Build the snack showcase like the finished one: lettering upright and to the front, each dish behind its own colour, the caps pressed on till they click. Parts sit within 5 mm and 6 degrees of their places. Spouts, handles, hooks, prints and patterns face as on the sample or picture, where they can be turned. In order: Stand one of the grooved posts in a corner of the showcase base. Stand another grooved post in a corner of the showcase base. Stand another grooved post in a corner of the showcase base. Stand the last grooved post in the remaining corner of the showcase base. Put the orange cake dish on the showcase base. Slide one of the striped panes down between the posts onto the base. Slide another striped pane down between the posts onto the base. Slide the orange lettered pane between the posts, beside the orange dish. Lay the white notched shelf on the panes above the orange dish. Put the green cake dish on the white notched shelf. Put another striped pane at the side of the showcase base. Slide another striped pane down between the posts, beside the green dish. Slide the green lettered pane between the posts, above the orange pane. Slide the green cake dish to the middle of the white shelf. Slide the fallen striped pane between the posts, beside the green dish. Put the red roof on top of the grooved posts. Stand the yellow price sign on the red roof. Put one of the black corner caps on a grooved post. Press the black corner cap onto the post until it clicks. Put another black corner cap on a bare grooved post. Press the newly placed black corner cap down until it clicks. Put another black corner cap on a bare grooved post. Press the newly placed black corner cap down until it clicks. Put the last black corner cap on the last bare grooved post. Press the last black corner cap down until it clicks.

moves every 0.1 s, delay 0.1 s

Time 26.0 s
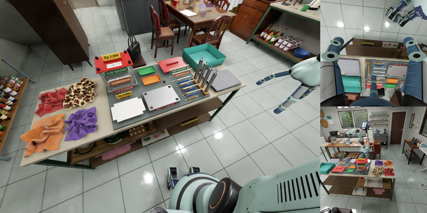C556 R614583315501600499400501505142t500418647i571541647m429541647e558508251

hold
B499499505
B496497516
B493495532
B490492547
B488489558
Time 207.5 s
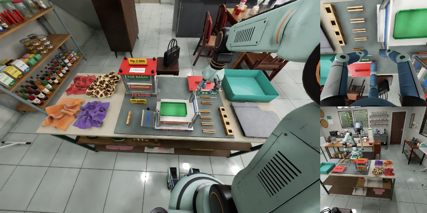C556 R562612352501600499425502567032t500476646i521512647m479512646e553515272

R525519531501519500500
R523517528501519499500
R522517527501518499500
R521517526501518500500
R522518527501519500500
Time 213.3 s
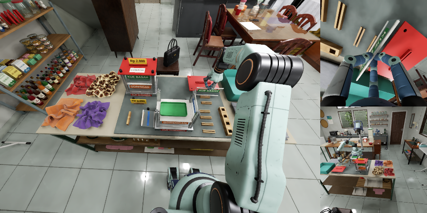C556 R587640385500600500504500600000t500490646i505504645m495504645e568548307

R500448500
R500445500
R499444500
R497446498499499500500
R494447495
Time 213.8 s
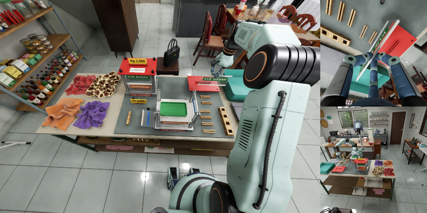C556 R586607384500600500503500600000t500490646i505504645m495504645e566541301

R489449489
R482453481
R474461474499500500500
R468471468
R465481465
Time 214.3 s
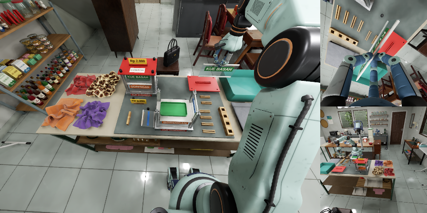C556 R573586371500600499503501600000t500490646i505504645m495504645e560527289

R462488462
R462494461
R461497460498501501500
R461498461
R460498461
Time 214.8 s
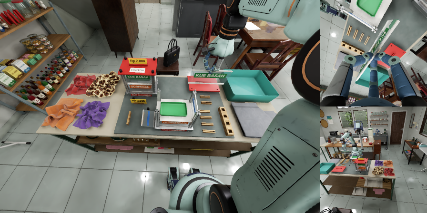C556 R554584352500600498504502600000t500490646i505504645m495504645e551513267

R461497461
R461498460
R461498461
R461499461498500500500
R464501464
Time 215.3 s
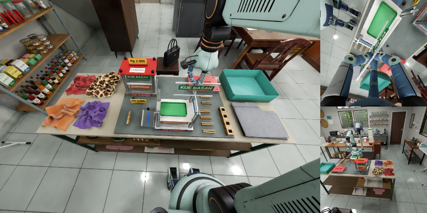C556 R531584328501600498504502600000t500490646i505504645m495504645e550507248

R467504468
R475506476
R483509484
R491509492
R496508496
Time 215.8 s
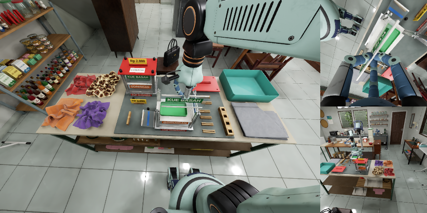C556 R521587318501600497504503600000t500490646i505504645m495504645e551506242

R498505499
R499503500
R500502500
hold
hold
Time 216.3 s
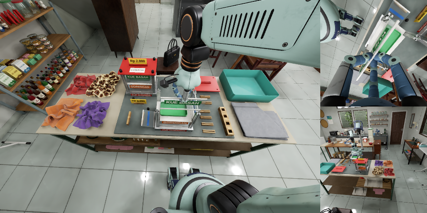C556 R521589318500600497504503600000t500490646i505504645m495504645e551506242

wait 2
R494500500
R489502501
R489507501
R492511501501500501500
R496511500
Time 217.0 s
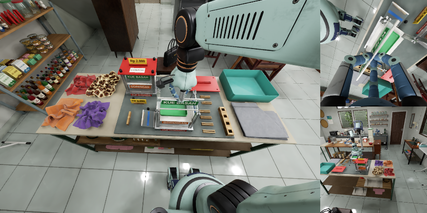C556 R517592318500600498504502600000t500490646i505504645m495504645e550506244

R499509500
R500509500
R500508500
R500505500
hold
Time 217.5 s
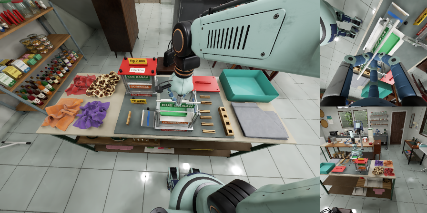C556 R516596318499600498504502600000t500490646i505504645m495504645e550506245

hold
hold
R500506500
R500513500
R500522500
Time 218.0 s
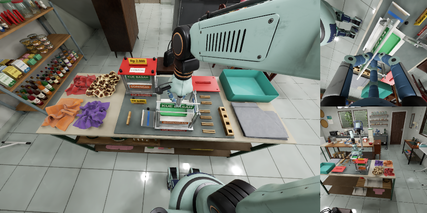C556 R516600318499600498504502600000t500490646i505504645m495504645e549506246

R500528500
R500530500
R499528500
R499522500500501499500
R499521499
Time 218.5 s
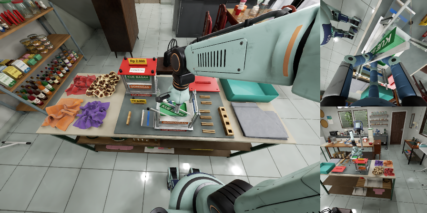C556 R516612319500600498504502600000t500491645i505504645m495504645e547508252

R499518500m522486482
R500516500
R500513500
hold
hold
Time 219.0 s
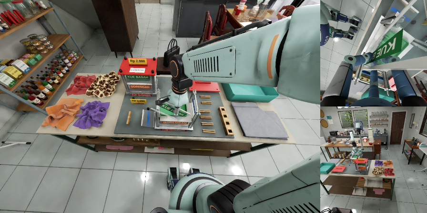C556 R516615319500600498504502600000t500491645i505504645m495504645e546508253

R501502500
R502496500
R503490500
R504484501
R507478503
R510474506
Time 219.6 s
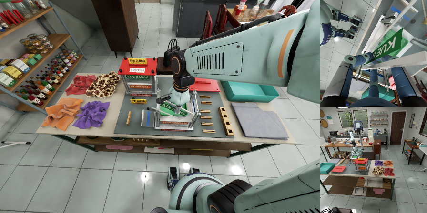C556 R518609319500600498504502600000t500490645i505504645m495504645e548507250

R513470508
R515468509
R518468509
R521471508
R524479508
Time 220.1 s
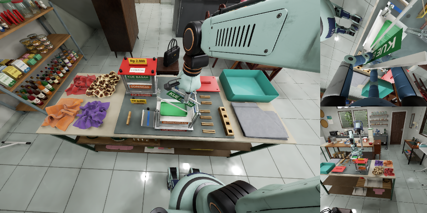C556 R526594323500600498505502600000t500490645i505504645m495504645e550506245

R527487507500499500500
R524494506
R520498504
R513500502
R509500501
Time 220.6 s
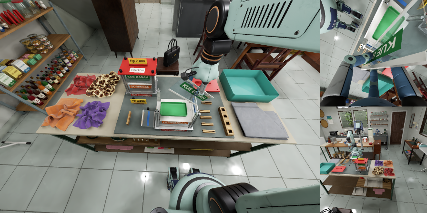C556 R539589326499600498504503600000t500490645i505504645m495504645e550506245

R506500501
hold
R501500500
hold
hold
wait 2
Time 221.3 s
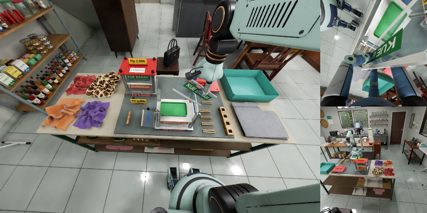C556 R541589326500600498504502600000t500490645i505504645m495504645e550506245

R500505500
R500511500
R499512500
R497511500
R493508500
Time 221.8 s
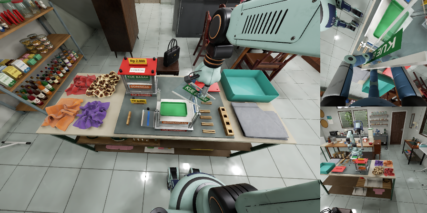C556 R540594326500600497504503600000t500490645i505504645m495504645e550506246

R491505500
R490504500
R489504501
R489505501
R490506500
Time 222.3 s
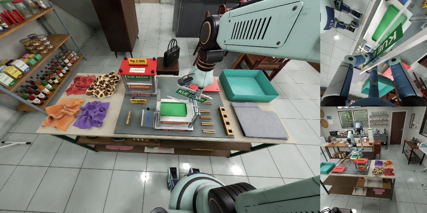C556 R534596326500600498504502600000t500490645i505504645m495504645e550507248

R490507500
R491507501
R491507501
R491507500
R492508500
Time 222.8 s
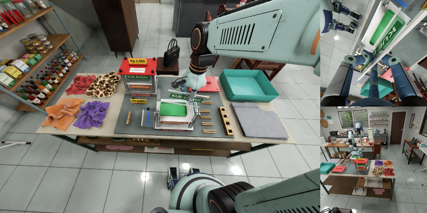C556 R530600327500600498504502600000t500490645i505504645m495504645e549507250

R492508500
R492503500
R492497500
R491489497
R491485493
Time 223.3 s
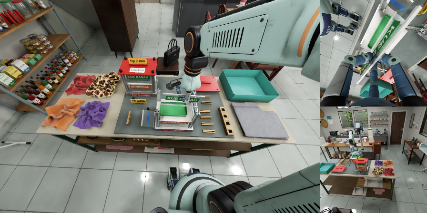C556 R525599326500600498504502600000t500490645i505504645m495504645e548507250

R492488487
R494492483
R496496485
R498498490
R498499494500500500500
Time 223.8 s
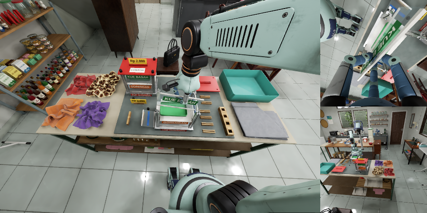C556 R522596319500600498504502600000t500490645i505504645m495504645e550506244

R499499496
hold
hold
hold
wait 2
R500501500500500496500
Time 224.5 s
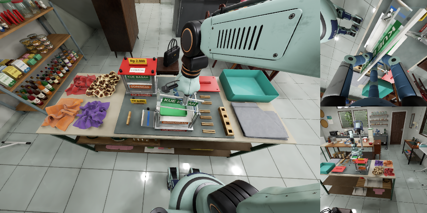C556 R522595318500600498504502600000t500490645i505504645m495504645e551506243

R499502500500501492500
R498503500500501490500
R499503500500501489500
R500503500500500491500
R500502500500500495500
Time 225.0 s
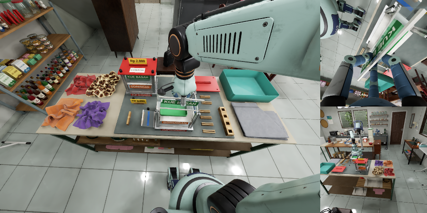C556 R522597318516599498505501600000t500490645i505504645m495504645e549507247

R500501500500500497500
R500500500500500498500
hold
hold
hold
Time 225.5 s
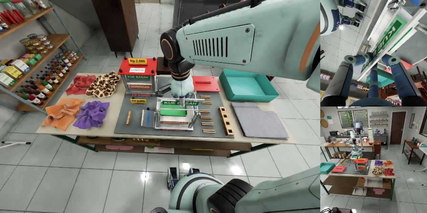C556 R522597318520598498505501600000t500490645i505504645m495504645e548507248

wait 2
R500506500
R500513500
R500514500
R500512500
R500510500
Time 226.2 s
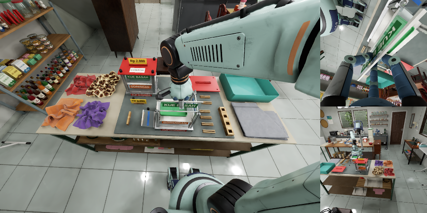C556 R522602318520598498505501600000t500490645i505504645m495504645e547507250

R500508500
R500505500
hold
hold
hold
R500505500
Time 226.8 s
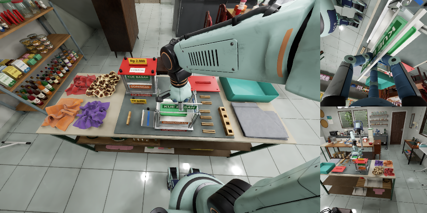C556 R522605318520598498505501600000t500490645i505504645m495504645e547507251

R500513500
R500522500
R500528500
R500530500
R500527500
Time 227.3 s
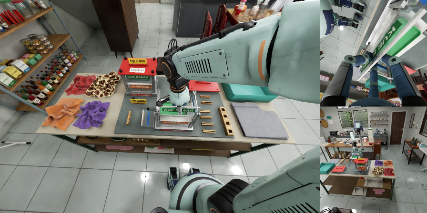C556 R522617318520598498505501600000t500490645i505504645m495504645e544509256

R500520499
R500514499
R500510500
R500509500
hold
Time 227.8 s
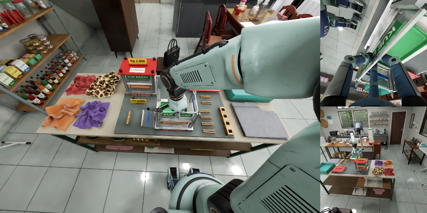C556 R522625318520598498505501600000t500490645i505504645m495504645e542511260

hold
Rt500515492i482489487m517489487
Rt500505497i494496496m506496496
Rt500499500i501500500m499500500
R500502500t500497500i503501500m497501500
Rt500495500i504502500m496502500
Rt500491500i509505500m492504500
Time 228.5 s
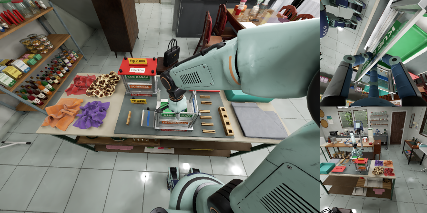C556 R522626318520598498505501600005t500487646i507505646m493505645e542511261

Rt500491500i510505501m490505501
Rt500496500m492504501
Rt500500501m496502501
hold
hold
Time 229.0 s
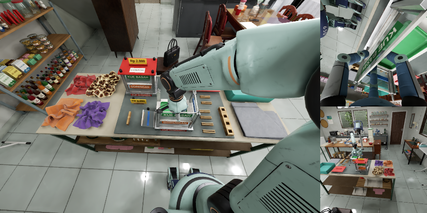C556 R522626318520598498505501600024t500480646i517510646m483510646e542511261

hold
hold
R500493500t500497500i502501500m497501500
R500485500
R500477500i502501500
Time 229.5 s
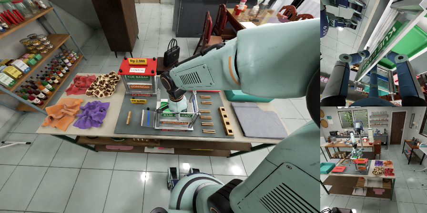C556 R522624318520598498505501600026t500479647i518511646m482511646e543510259

R500472501
R499474505500500501500
R499481511500500502500
R498492522500500504500
R497503533500500507500
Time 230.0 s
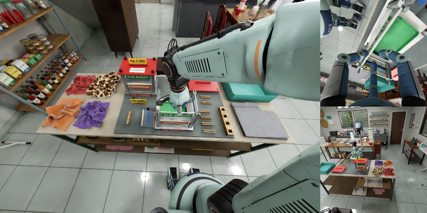C556 R522612322518598499505501600030t500477647i520512647m480511646e544509257

R497513540501499508500
R497519543501499507500
R497521538501500507500
R498520529502500507500
R499518519502499505500
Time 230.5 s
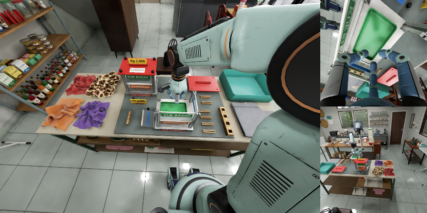C556 R520621343503600499504501600030t500477647i520512647m480511646e541516273

R499514511501499503500
R499510505
R500508502
R500505501
R500503500
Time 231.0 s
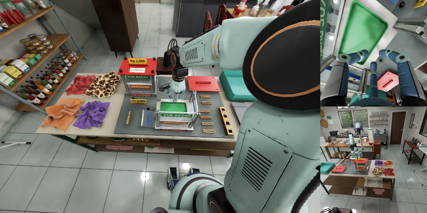C556 R519626347500600500503500600030t500477647i520512647m480511646e541518277

hold
hold
hold
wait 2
R500506500
R499513501
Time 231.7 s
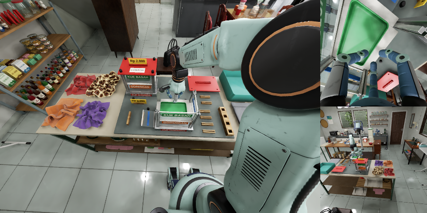C556 R519627347500600500503500600030t500477647i520512647m480511646e541519278

R499518501
R500519500501501500500
R500516500
R500511500500500500500
R500507500
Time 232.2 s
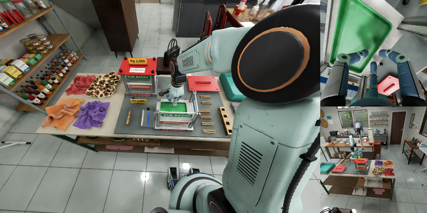C556 R519636347500600500504500600030t500477647i520512647m480511646e539521282

hold
Rt500499500
hold
Rt500505500i496497500m504498500
Rt500505500
Ri496497500m504498500
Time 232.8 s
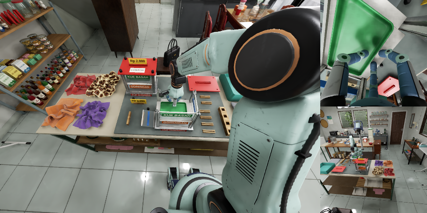C556 R519636347500600500504500600024t500481647i517510647m482510646e539522282

Rt500505500i496498500m504498500
Rt500505500i495497500m504498500
Ri499500500m504497500
Rt500505500m504497500
Rt500504500m505497499
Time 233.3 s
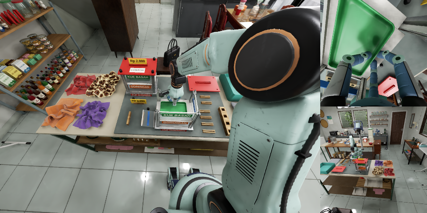C556 R519637347500600500504500600014t500487646i514509647m487508647e539522282

Rt500504500m505497499
Rt500504500m505496499
Rt500504501m505496500
Rt500501500m505496499
Rt500499500m506495499
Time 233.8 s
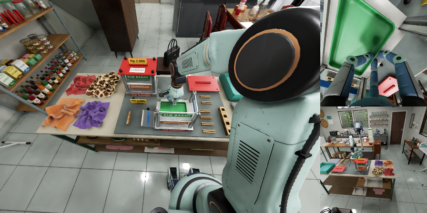C556 R519636347500600500504500600009t500492647i515509647m491508648e539522282

Rt500504498i497497498m505495496
Rt500508497i491494496m509492494
Rt500512494i487492493m513490490
Rt500512493m513489490
Rt500512494i492493495
